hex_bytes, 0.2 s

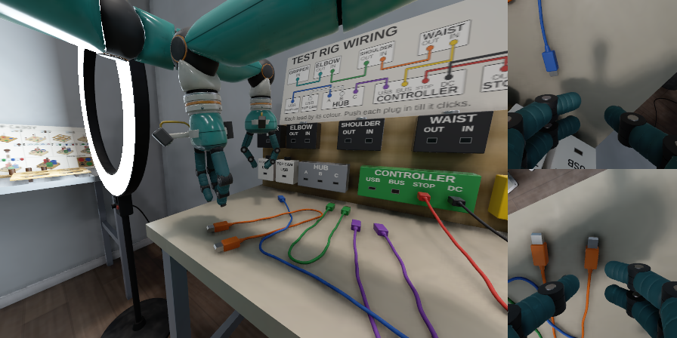R -69 100 310, 9 99 8, -54 -2 84, 21, tips 0 -20 145, 12 19 147, -12 18 147. L 20 62 497, 1 99 11, -100 1 5, 20, tips 0 19 145, 12 -18 146, -12 -18 146. Base. Head 23 9. Camera 173, 0 16 99, 100 0 0

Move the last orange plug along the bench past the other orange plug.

80D7F3977802808816D3D800800800800800800800800800800800800800800800D80800800800800800800800800800800800800800800
